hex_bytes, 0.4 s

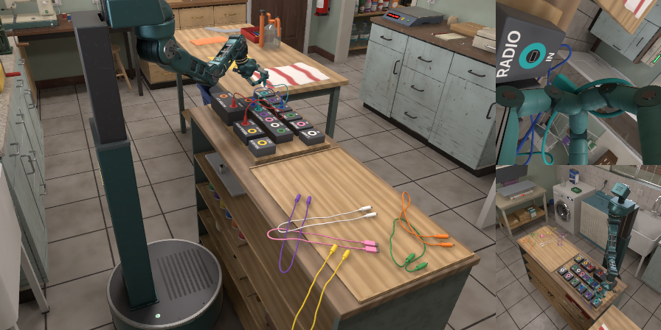R 92 709 1865, 74 58 33, 54 -81 23, 0, tips 0 -5 134, 9 5 137, -9 5 137. Base. Camera 1717, 1 54 84, 100 -1 0

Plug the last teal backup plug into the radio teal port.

8057DE81081880D817FFF800800800800800800800800800800800800
